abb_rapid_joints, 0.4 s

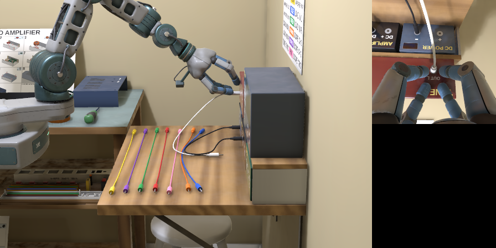R joints -21 -11 20 113 24 -1 -27, 740 229 158, 80 3 -60, 39 74 55, 30, tips 0 -26 158, 27 0 158, 0 23 158, -23 0 157. Torso joints 551. Base. Camera 671 -1696 604, -4 96 -29, 100 4 -2
MoveAbsJ [-20.9,-11.1,19.8,112.5,23.6,-1.3,-26.6], vmax, fine, tool0;
g_MoveTo 30.3;
Set_thumb [0.0,-26.1,158.4];
Set_index [26.8,0.0,158.2];
Set_middle [0.0,23.2,157.6];
Set_ring [-22.7,0.0,157.2];
Set_torso [551.5];
Set_base [0.0,0.0,0.0];

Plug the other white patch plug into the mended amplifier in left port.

MoveAbsJ [-17.5,-10.6,11.5,113.7,18.5,12.8,-30.8], vmax, fine, tool0;
g_MoveTo 29.6;
Set_thumb [0.0,-24.6,158.1];
Set_index [24.1,0.0,157.9];
Set_middle [0.0,24.9,157.3];
Set_ring [-24.2,0.0,158.0];
Set_base [0.1,0.0,0.0];
